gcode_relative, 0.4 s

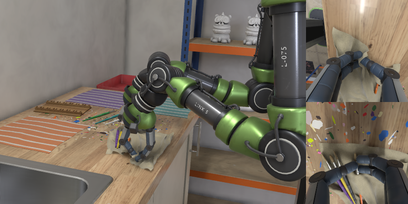R 463 -111 919, -2 0 -100, -99 -13 2, 0, tips 0 -7 128, 12 7 131, -12 8 132. L 376 95 925, -2 -8 -100, 100 6 -3, 0, tips 0 14 143, 12 3 144, -12 4 144. Base. Camera 86 950 1330, 28 -92 -27, -95 -30 5

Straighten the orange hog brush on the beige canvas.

T1 G91 G1 X-0.4 Y-4.9 Z0.4 A0.0 B0.1 C-0.9 S0.0
T2 G91 G1 X0.0 Y0.0 Z0.0 A0.0 B0.0 C0.0 S0.4
